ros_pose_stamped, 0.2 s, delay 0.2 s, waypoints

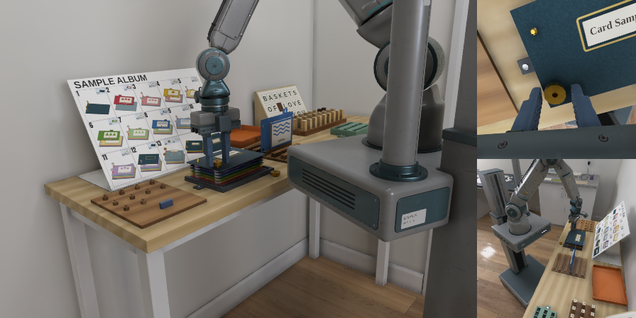R 314 325 69, 0 0 -100, 18 -98 0, 35. Base. Camera -526 623 338, 88 -37 -29, -40 -92 -4
pose: {position: {x: 0.3137, y: 0.3247, z: 0.0690}, orientation: {x: -0.996, y: -0.092, z: -0.001, w: 0.001}}
gripper: {position: 0.0347}
base: {forward: 0.0000, left: 0.0000, turn_left: 0.000}

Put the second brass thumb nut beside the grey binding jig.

pose: {position: {x: 0.3131, y: 0.3244, z: 0.0691}, orientation: {x: -0.982, y: 0.190, z: -0.001, w: -0.001}}
gripper: {position: 0.0000}
base: {forward: -0.0001, left: 0.0000, turn_left: 0.001}
